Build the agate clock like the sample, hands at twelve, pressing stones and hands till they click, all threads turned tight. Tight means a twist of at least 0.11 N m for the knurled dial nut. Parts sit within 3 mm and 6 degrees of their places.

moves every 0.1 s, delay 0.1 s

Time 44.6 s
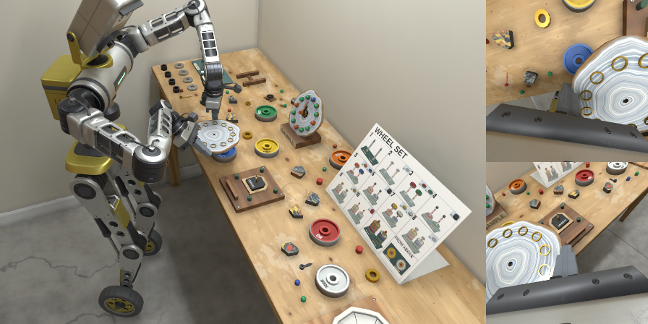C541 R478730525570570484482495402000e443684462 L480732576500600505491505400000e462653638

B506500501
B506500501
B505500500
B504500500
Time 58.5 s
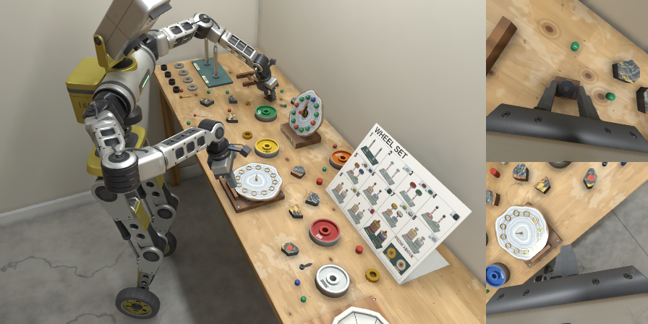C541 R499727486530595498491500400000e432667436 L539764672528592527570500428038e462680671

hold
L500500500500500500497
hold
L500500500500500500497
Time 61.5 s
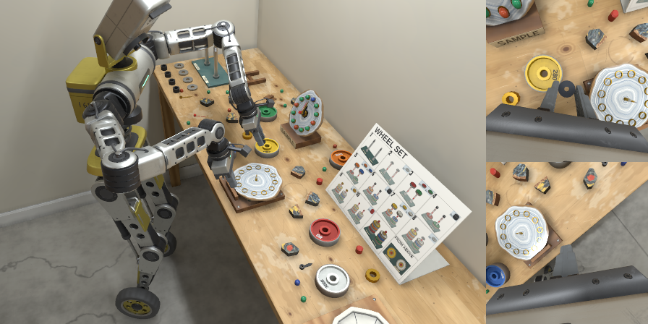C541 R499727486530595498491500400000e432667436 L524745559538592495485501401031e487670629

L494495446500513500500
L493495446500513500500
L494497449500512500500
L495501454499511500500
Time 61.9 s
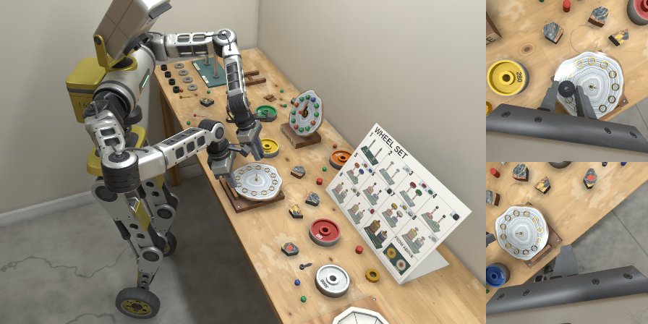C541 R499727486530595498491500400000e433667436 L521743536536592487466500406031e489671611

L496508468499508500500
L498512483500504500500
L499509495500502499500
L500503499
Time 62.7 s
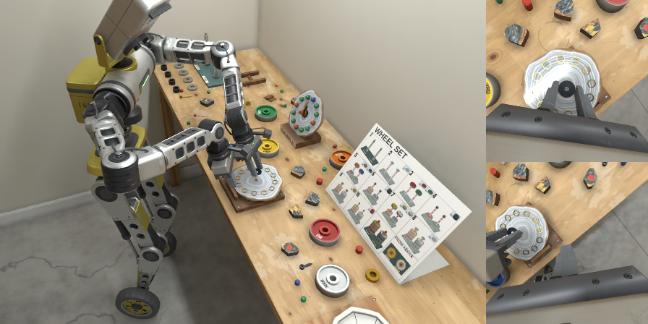C541 R499727486530595498491500400000e432667436 L519746522535592482454500411031e488676600

L499510502
L500512501
L500513500
L500513500
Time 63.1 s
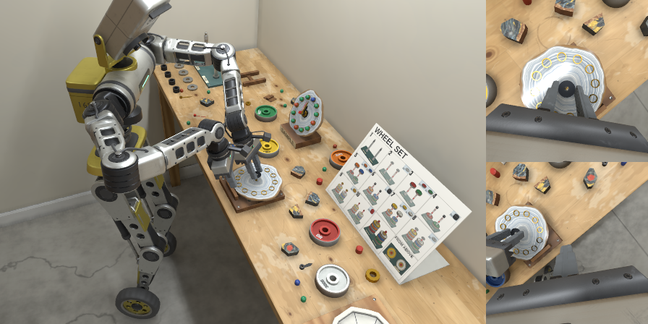C541 R499727486530595498491500400000e432667436 L519751522535592482454500411031e488678600

L500512500
L500511500
L500507500500500500496
L500504500500500500508
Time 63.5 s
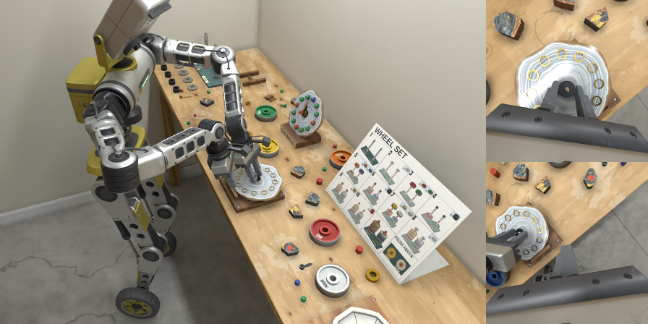C541 R499727486530595498491500400000e432667436 L519755522535592482454500411032e487681599

hold
hold
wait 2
L500500500500500501513
hold
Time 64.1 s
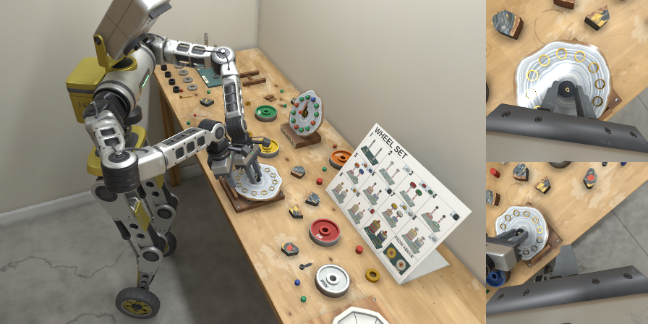C541 R499727486530595498491500400000e432667436 L519756522535592482454500411031e487681599

hold
hold
L500494500
L500482501
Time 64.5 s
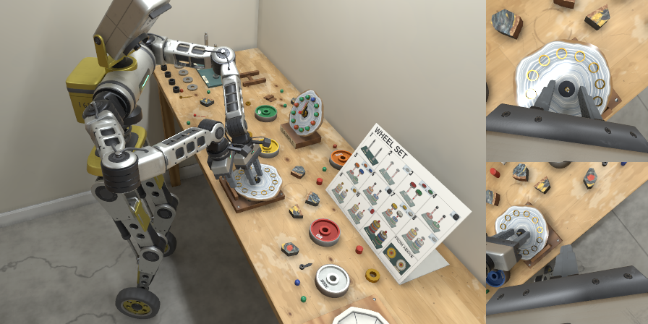C541 R499727486530595498491500400000e432667436 L519756522534592482454500411044e487681599

L500471506
L500466516501499501500e502475517
L499474531501498502492
L498488544501498503500
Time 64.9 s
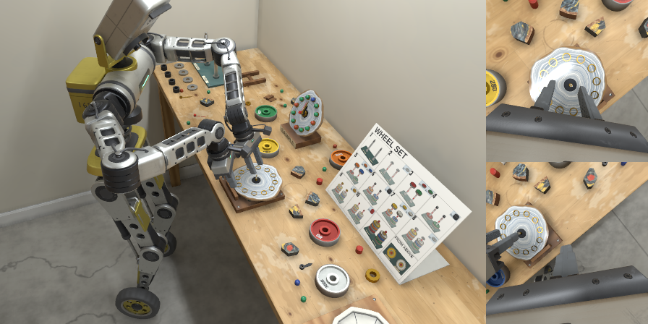C541 R499727486530595498491501400000e432667436 L519744527534593483455500411042e488674603

L497500552502498505500
L498505555502498505500
L497506554502498505500
L497506554502498504500
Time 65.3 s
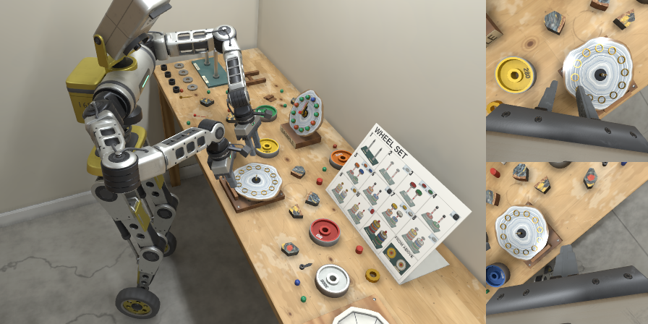C541 R499727486530595498491501400000e432667436 L518743549528595486458499409036e488671622

L497506554502498504500e488497543
L498506554502499505500e485496543
L497506554502498505500
L497507555502498505500
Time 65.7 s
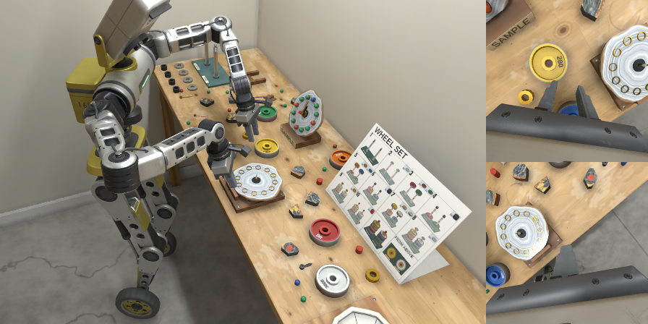C541 R499727486530595498491501400000e432667435 L517746572522597489460499409036e483670641

L497507555503498504500
L497506554503498504500
L497505554502498505500
L498506554502498505500
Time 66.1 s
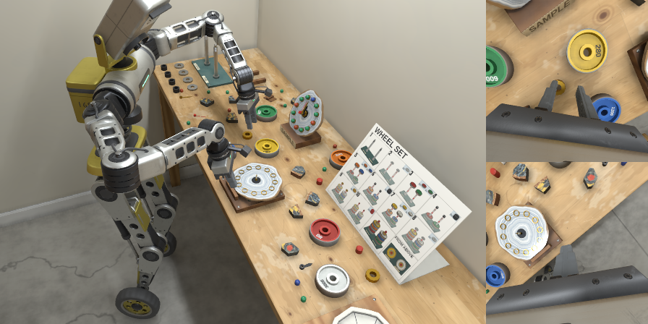C541 R499727486530595498491501400000e432667435 L515748595517598492462499407036e474671657

L498506554502498504500e475500526
L497506554502498504500
L497505554502498504500
L497506555502498505500
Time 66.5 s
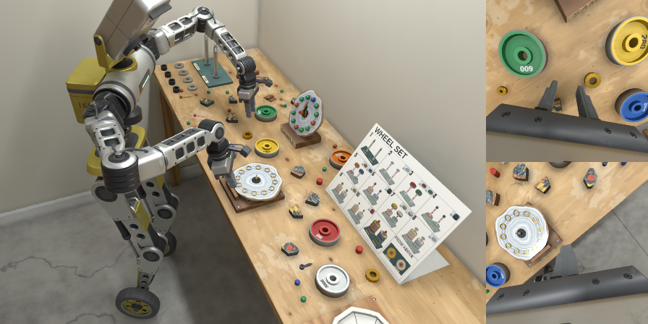C541 R499727486530595498491501400000e432667436 L515751618511599495465499406036e463672670

L497506555502498505500
L497506554502498504500
R500500500 L498505552502498504500
L498505549502498504500e488502507
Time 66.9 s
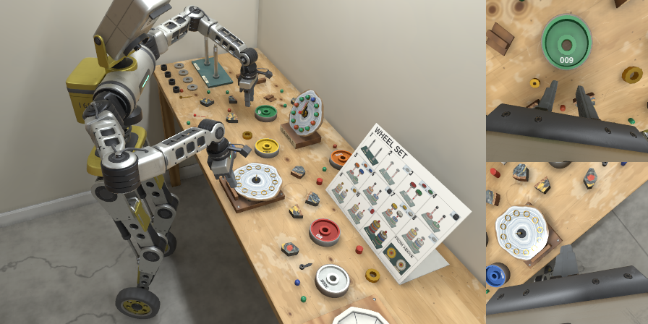C541 R499727486530595498491501400000e432667436 L514753642505600498468499405036e453675677

L498505542502499503500e490498505
L498504532502499502500e495500503
L499502519501499502500
L500500508
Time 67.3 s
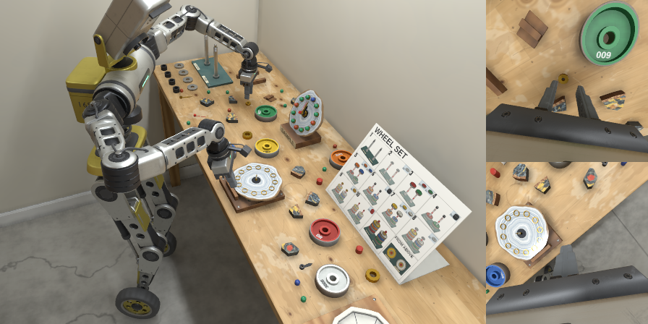C541 R499727486530595498491500400000e433667436 L513755658500600500470500405036e449675680

hold
hold
L500508500
L500517500
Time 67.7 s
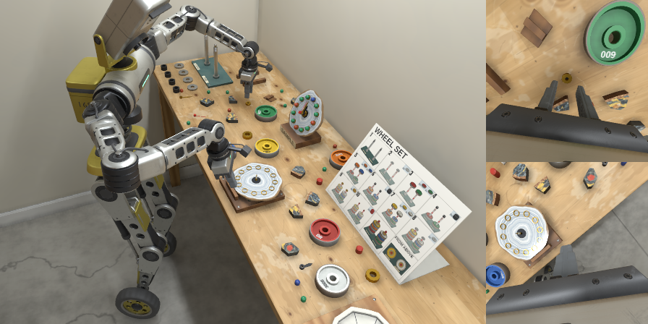C541 R499727486530595498491500400000e433667436 L513755659500600500470500405036e449676680

L499522500
L499522500
L500519500
L501515500
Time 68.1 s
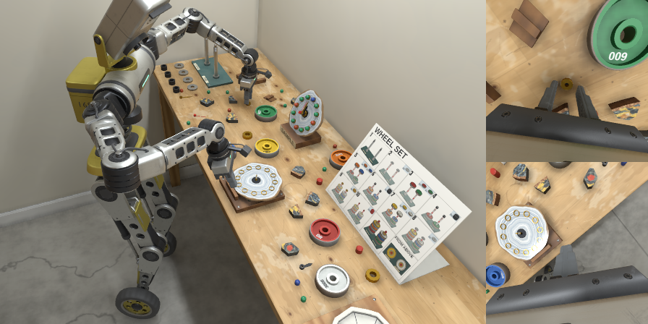C541 R499727486530595498491500400000e433667436 L513764659499600500470500405036e451678679

L500508500
hold
hold
L500500500500500500464
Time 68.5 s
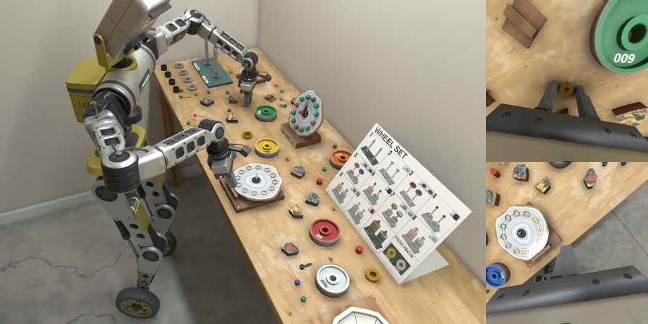C541 R499727486530595498491500400000e433667436 L513767659500600500470500405036e452679678

hold
hold
hold
R499500498500501500500 L500498500
R494498489500505500500 L500488499
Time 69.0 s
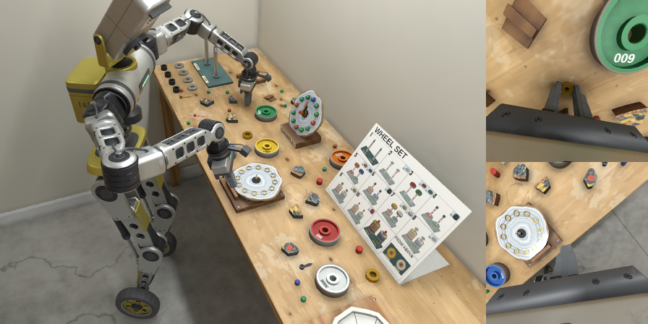C541 R499727486530595498491500400000e433667436 L513767659499600500470500405023e452679678

R487495478500509500500 L500476496500499500500
R479493465500513500500 L501473481500496499500
R473492457500515500500 L502478465500492500500
R472491453500517500500 L503485453500489500500e516491490
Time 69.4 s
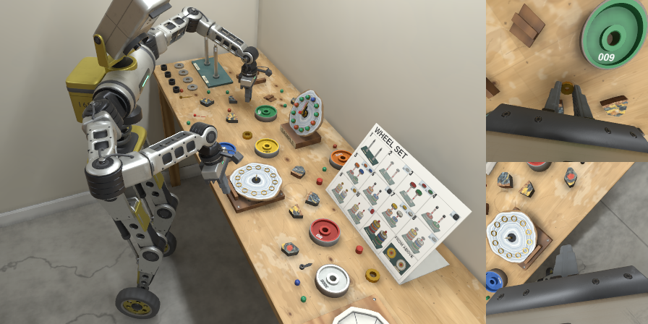C541 R492725475529595493476501403000e424669432 L513758654500600500474500403023e450677679

R472491453500517501500 L503490448500487500500
R472491455500517501500 L502494447500487500500
R474492459499516501500 L502494446500487500500
R480494468499512500500 L502494446500487500500
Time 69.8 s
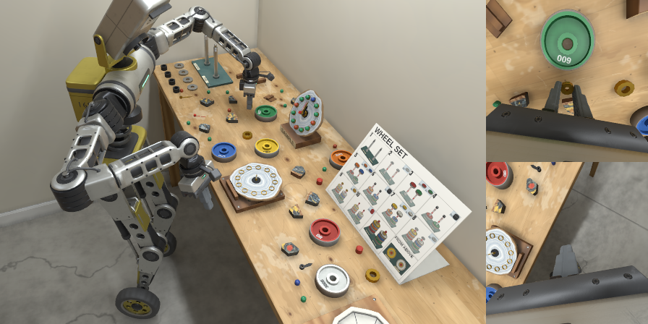C541 R480721455526596487453501412000e404675429 L514754632500600500492500400023e459674673

R486496477500508500500 L503493446499487500500e528495474
R493498488500505500500 L503493447499487500500e527493472
L503493447500487500500e528494467
L503494446500487500500
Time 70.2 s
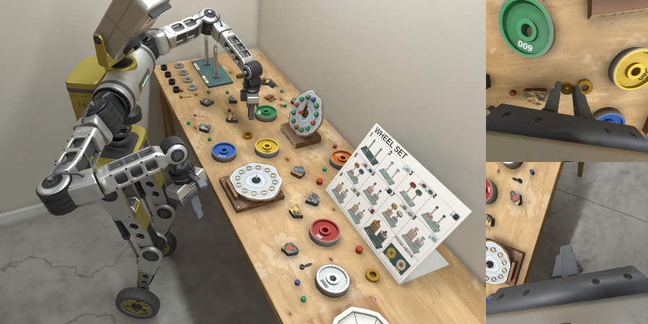C541 R475720447525595484443501418000e395679429 L515751609500600500511500401023e470672663

L503493446500487500500
L503493447499487500500
L502493446499487500500
L502493446500487499500
